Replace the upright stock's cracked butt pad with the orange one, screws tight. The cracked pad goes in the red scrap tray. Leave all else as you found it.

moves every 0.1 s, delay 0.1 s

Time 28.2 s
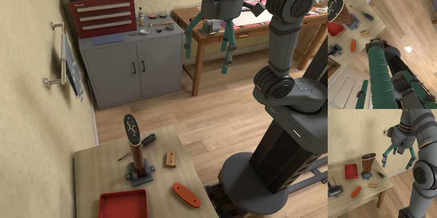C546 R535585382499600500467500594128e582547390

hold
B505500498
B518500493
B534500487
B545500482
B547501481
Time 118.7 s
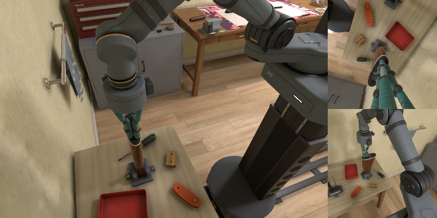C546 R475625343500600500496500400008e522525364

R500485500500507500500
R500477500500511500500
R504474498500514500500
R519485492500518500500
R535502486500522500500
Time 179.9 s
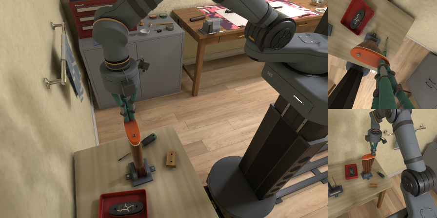C546 R469625361499600500403500524008e519524374

R500500500500556500500e499501500
R500500500500557500500
R500500500500557500500
R500500500500557500500
R500500500500557500500
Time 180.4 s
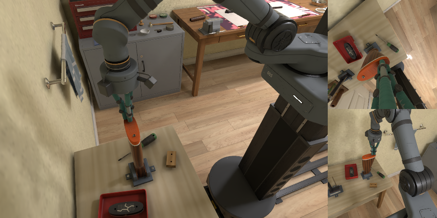C546 R469625361500600500473500596008e519524373

R500500500500557500500
R500500500500557500500
R500500500500557500500
R500500500500556500500
R500500500500556500500
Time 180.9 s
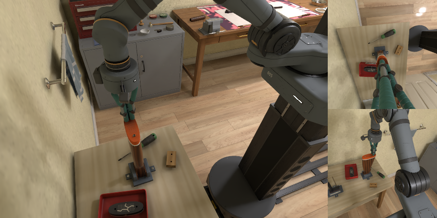C546 R469625361499600500572501570008e520523371

R500500500500557499500
R500500500501557499500
R500500500501557500500
R500500500501557501500
R500500500501557500500
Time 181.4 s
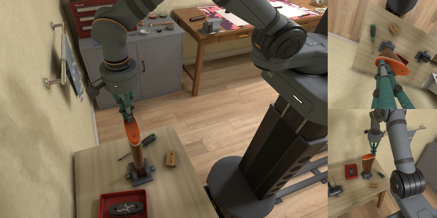C546 R469625361499600500596500471008e520524368

R500500500500556500500
R500500500500556500500
R500500500500557500500
R500500500501557499500
R500500499501553499500
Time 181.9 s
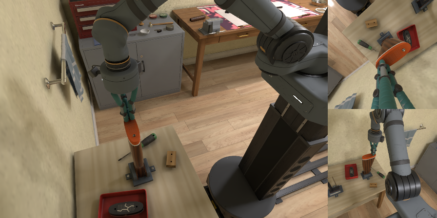C546 R469625361500600500521500402008e521525366

R500500500500533500500
hold
R500500500500502500500
hold
hold
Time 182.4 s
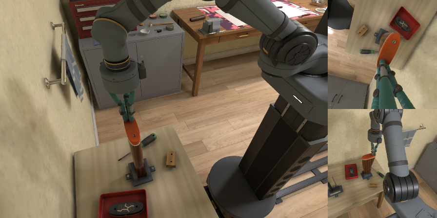C546 R469625361500600500491500400008e521525365

R500500500500475500510
R500499500500451500506
R500499500500442500500
R500500500499442500500
R500500500499442500500
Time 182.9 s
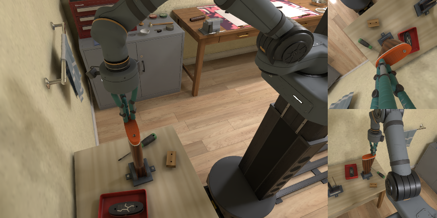C546 R469625361500600500565500424014e520524366

R500500500499442500500
R500500500500442500500
R500500500500442500500
R500500500499442500500
R500500500499442500500
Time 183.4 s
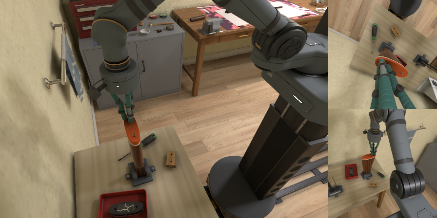C546 R469625361500600500598500522014e520524369

R500500500499442500500
R500500500499442500500
R500500500499442500500
R500500500500442500500
R500500500500443500500
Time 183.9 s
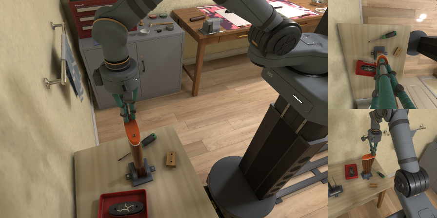C546 R469625361500600500525500597014e520523371

R500500500499442500500
R500500500499442500500
R500500501500442500500
R500500500500442500500
R500500500500442500500
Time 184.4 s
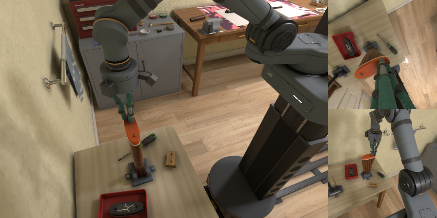C546 R469625361499600500426500567014e519524373

R500500500500442500500
R500500500500442500500
R500500500500442499500
R500500500500442499500
R500500500499442500500
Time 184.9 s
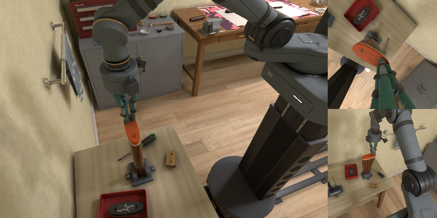C546 R469625361500600500406500465014e519525375

R500500500499442500500
R500500501500442500500
R500500500500446500486
R500501499500467500500
R500501500500494500500
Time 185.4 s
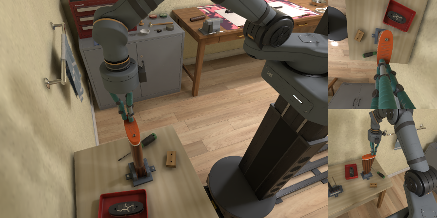C546 R469625361500600500472500404009e519526376

R500501500500524500500
R500501500500547500500
R500501500500556500500
R500501500500558500500
R500501500500558500500
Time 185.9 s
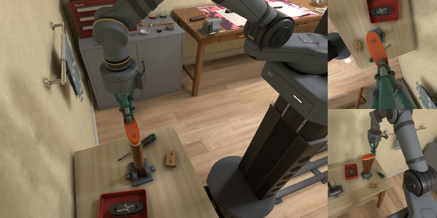C546 R469625361499600500412499452008e519525375

R500501500500558500500
R500501500500558499500
R500500500500558499500
R500500500500558500500
R500501500501558500500
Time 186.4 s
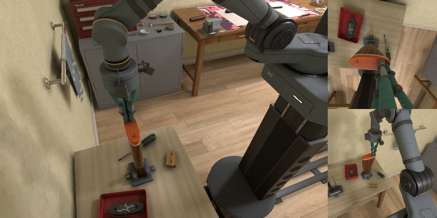C546 R469625361500600500417500555008e519524373

R500500500501558500500
R500500500500558500500
R500500500500557500500
R500500500500557500500e499500500
R500500500500558500500
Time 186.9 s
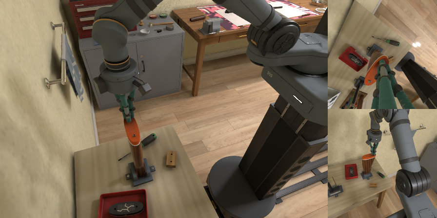C546 R469625361500600500510500600008e519524372

R500500500500558500500
R500500500500558500500
R500500500501558500500
R500500500501558500500
R500500500500558500500
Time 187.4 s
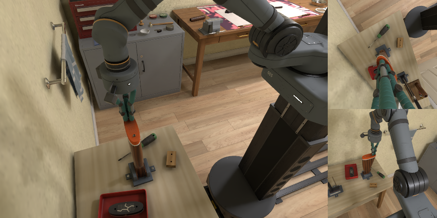C546 R469626361500600500593500537008e520523370

R500500500500558500500
R500500500501558500500
R500500500501558500500
R500500500500558500500
R500500500500557500500
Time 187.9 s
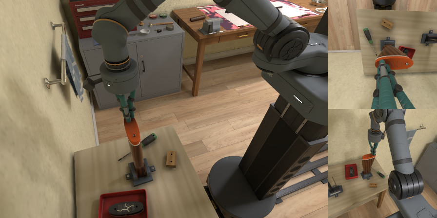C546 R469626361499600500576500435008e520524367

R500500500500557500500
R500500499500558499500
R500501499501554499500
R500500500501534500500
R500500500500512500500
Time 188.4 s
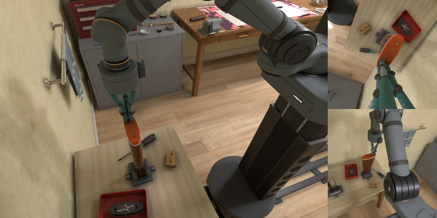C546 R469626361500600500493500400008e521525365

hold
hold
R500500500500476500510
R500499499500452500506
R500499500499442500500
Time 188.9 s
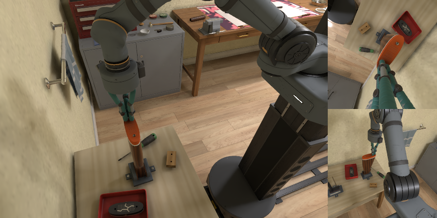C546 R469625361500600500526500403012e521525365

R500500501499442501500
R500500500499442501500
R500500499500442500500
R500500500500442500500
R500500500499442500500
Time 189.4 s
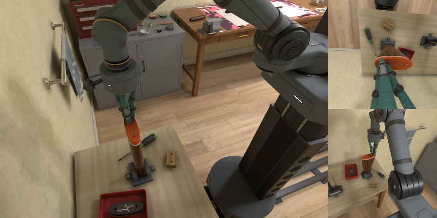C546 R469625361500600500598500478014e520524368

R500500501499442500500
R500500501500442500500
R500500500500442500500
R500500499499442500500
R500500500499442500500
